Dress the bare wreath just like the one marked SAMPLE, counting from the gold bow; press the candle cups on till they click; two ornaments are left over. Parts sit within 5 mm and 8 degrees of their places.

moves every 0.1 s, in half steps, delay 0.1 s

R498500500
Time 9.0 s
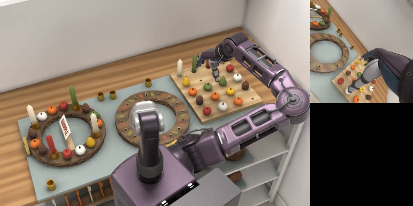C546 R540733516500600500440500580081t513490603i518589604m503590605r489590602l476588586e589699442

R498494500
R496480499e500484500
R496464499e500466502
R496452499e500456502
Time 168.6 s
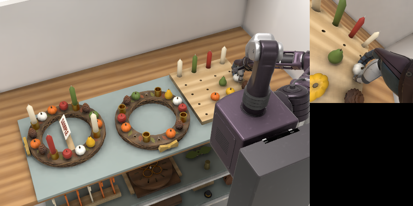C546 R582789571499600500476499597032t512515605i520560605m505561606r492533555l482533550e643724514

R500498498t502524493i499490497m500490495r500500497l500500498
R500488498t502527492i499488497m500488496l501500498
R498476498t502526492i498487497m500487496r500500498l501500498
R498464498r500500498l501500498
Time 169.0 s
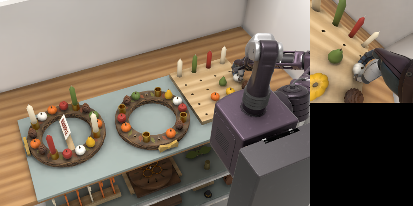C546 R582789571499600500476500597030t513518604i520560605m505560605r492534553l482533548e643724514

R496454496r500500498l500500498
R487438489500492498500r500500498l500500498
R473426480500484500500
R446436461500476500500t503524493i499488497m499488496r500500498l500500498
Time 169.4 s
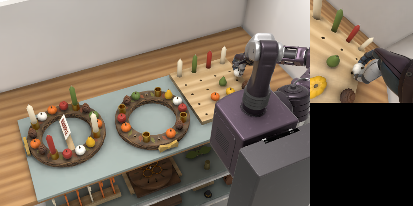C546 R581779570500600501474499597029t512518604i520559605m506560605r492533551l483533546e644720513

R423458444500470500500t503523493i499489497l500501498
R406480433500466498500t502522493m499489496r499501498
R402492432500466500500t502522494i499490498
R402498430498464500500t502521494m500489497l500501499e460504530
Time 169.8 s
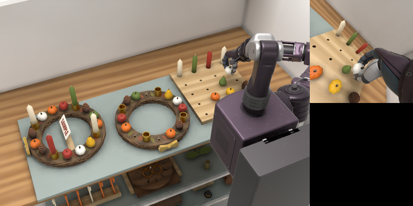C546 R568770560500600501456499590029t513518604i520559605m505560605r492534548l482534544e642719516

R406500431498462500500e450500533
R406500431500460500500m500490497r500501499e448506531
R406500433500460500500t501519495e442510531
R406500433500460500500t501518495i498491498
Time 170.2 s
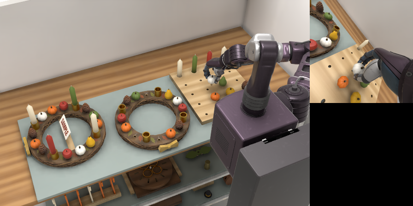C546 R549770546500600501434500575029t513518604i520560605m505560605r491535548l482535543e631720522

R408498433500460500500m500491497r500501500
R410498433500460500500t501517496
R412500435498460500500t501518496i499491498
R410500435498460500500t501520495i499490498m500490497
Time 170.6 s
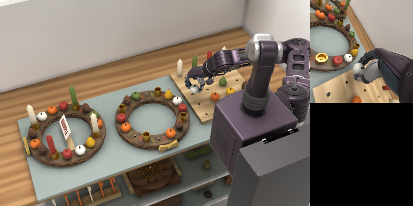C546 R530770533500600501416500554029t513518604i519560605m505560605r492536547l482535543e617722528

R410500435500460502500
R408498433500460502500
R408498431500462500500
R406498431500462500500t502519495i499491498
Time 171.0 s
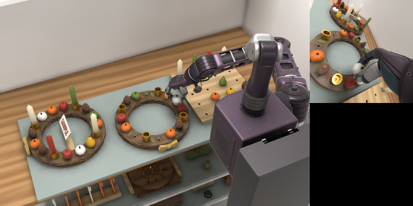C546 R512770519500600500404500527029t512518604i520560605m505560605r492536547l482535543e599723531

R404500429500462500500
R404500429500464502500t502518496m500491497
R406500431500466502500
R408506433500468502500
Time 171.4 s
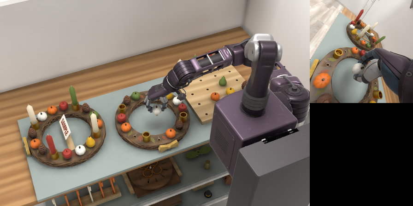C546 R493770505500600500400500501029t512518604i520560605m505560605r492536547l482535543e578723530

R414516437500472500500
R437530454500478500500
R464538472500484502500t501517496i499492498
R487536489500492502500
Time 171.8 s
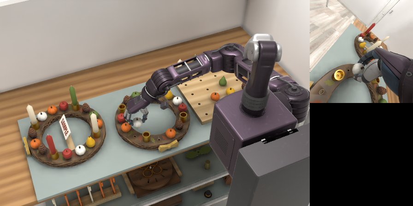C546 R476773493501600500402501481030t512518605i520560605m505560605r492536547l482535543e560724523

R498526496m500492497
R502512500
hold
R500500498t501518495m500491497
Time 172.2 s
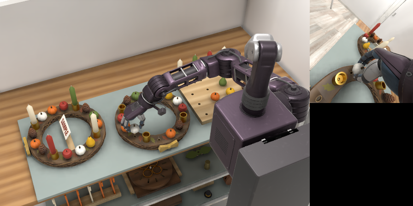C546 R474778491500600500403500477030t512518605i520559605m505560605r492536547l482535543e559728521

hold
Rt501519495i499491498
Rt501520495m500490497
Rt502520494i499490497
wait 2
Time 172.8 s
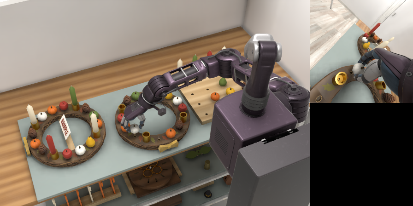C546 R474779491500600500403500477029t512518604i520559605m505560605r492536547l482535543e559728522

R500506498498498500500
R500514498496498498500t502522493i499489497m499489496
R500516498t502523493
R500512498m500488496
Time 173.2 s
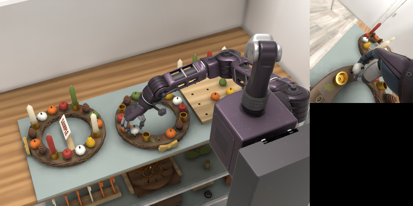C546 R474780491500600499403500476029t512518604i520559605m505560605r492536547l482535543e559729521

R498508500
R498506500
R498506498
R500506498
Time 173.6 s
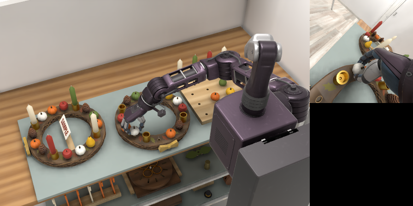C546 R474782492501600498403500476029t512518604i521559605m506560605r492536547l482535543e559730521

Rt502522494m499489497
hold
hold
R500508498t503520495i498490498m500490497
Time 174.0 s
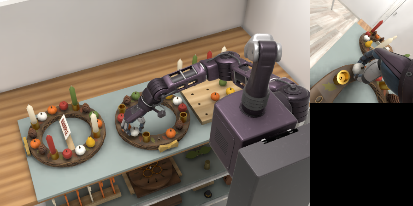C546 R474783492501600498403500476029t512518604i521559605m505560606r492536547l482535543e559730521

R500518498i498491498
R500520498t502519495
R500514498
R500508498t501518495m499491497
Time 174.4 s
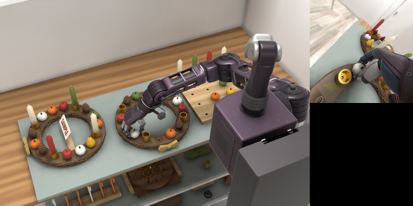C546 R474786492501600498403500477029t513518604i520560605m506560606r492536547l482535543e559732520

Rt501519495
hold
R500500498m500490497
hold
Rt501510498i499495499m500495499
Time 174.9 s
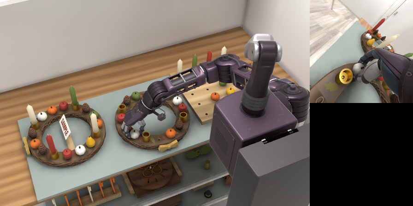C546 R474787492501600498403500476029t513518604i520560605m505560606r492536547l482535543e559732520

Rt501500500i501500500m499500500
Rt500498500i500502500m500502500
Rt500496500i500504500m500504500
Rt500494500i499507500m500507500r500500501l500500501
Ri500506500m500506500r500499504l501498502
Rt500498500i500503500m501503499r500499503l500498504
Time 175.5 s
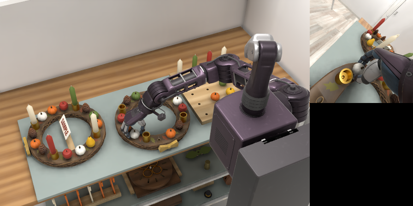C546 R474787492501600498403500476038t513513604i520564605m505564606r492536547l482535543e559732520

Rr500499505l500499503
R500490498r500499504l500500502
R500470498500502500500r500499504l500501503
R514452505500506500500
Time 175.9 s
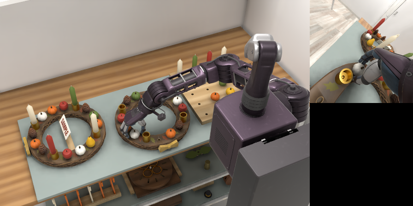C546 R474786492501600498403500476043t513511604i520567605m505567605r492534553l482533547e559732520

R537440518500512500500l500500501
R566450534500518500500r500500501l500500501
R587472545500522500500
R597490553500524500500
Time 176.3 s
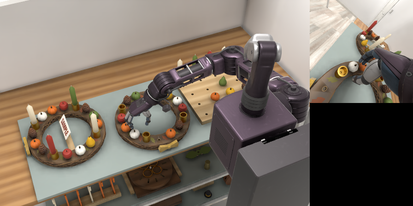C546 R481776495500600498401500484043t513511604i520567605m506567605r492534555l482533549e566726525

R599498554500524500500
R599500552500526500500l501499501
R597502551500528498500
R597500551500528498500
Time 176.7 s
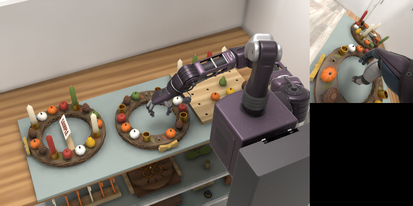C546 R501775507499600499400499502043t513511604i520567605m506567605r492534556l482533550e588725531

R597500553502528498500
R597500553502530498500
R597500553500530498500
R597500553500530500500
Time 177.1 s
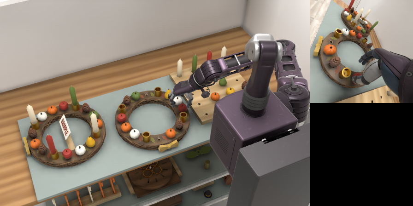C546 R521775518499600499402499522043t513511604i520567605m506567605r492534556l482533550e609725530

R597500551500530500500
R597500553500530498500
R597500553500530498500
R595500553502530498500
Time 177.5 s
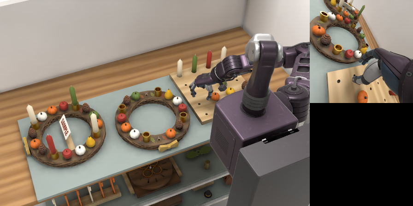C546 R541775530499600499409499542043t513511604i520567605m506567605r492534556l482533550e630723523

R595500551502530498500
R595500551502528498500
R597500555500526500500e557476451
R597500553500524500500
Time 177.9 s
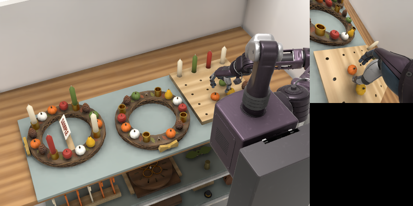C546 R561775541499600500420500560043t513511604i520567605m506567605r492534556l482533550e645720513

R597498555500524500500
R591512549502524498500
R579532544502522498500
R556548531500516498500
